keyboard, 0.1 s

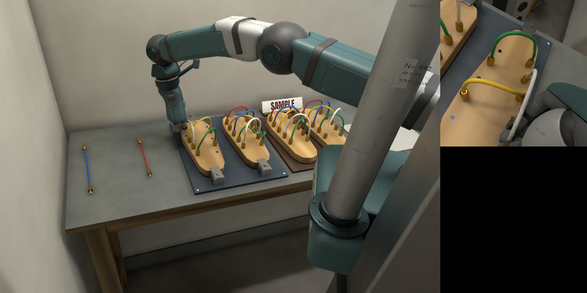R -81 562 829, 10 87 49, 14 48 -87, 0, tips 16 40 125, 21 55 125, 4 50 122. Base. Camera 612, 4 61 79, 100 -6 0

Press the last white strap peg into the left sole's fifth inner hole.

> r8 s1
